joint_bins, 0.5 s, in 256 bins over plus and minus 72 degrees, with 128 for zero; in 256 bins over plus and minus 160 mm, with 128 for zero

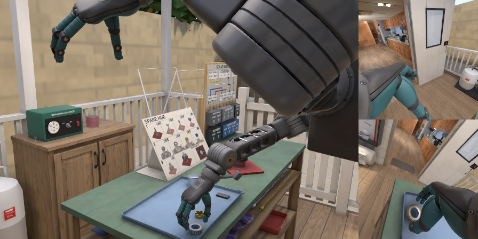R joints 54 9 -94 89 50 -44 8, 369 176 910, 0 0 -100, 20 98 0, 58, tips 15 11 124, 23 85 126, 6 84 125, -10 40 66. L joints 74 119 -35 133 80 -94 103, 336 520 1423, 48 -5 -88, -18 -98 -5, 96, tips 15 12 123, 21 -106 124, 4 -106 125, -13 -107 122. Torso joints 576. Base. Camera -222 785 1421, 73 -65 -21, -67 -75 2

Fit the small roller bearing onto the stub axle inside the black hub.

126 127 127 124 127 130 127 160 128 128 128 128 128 128 128 128 128 128 128 128 128 128 128 128 128 128 128 255 128 128 128 128 128 128 128 128 128 128 128 128 128 128 128 128
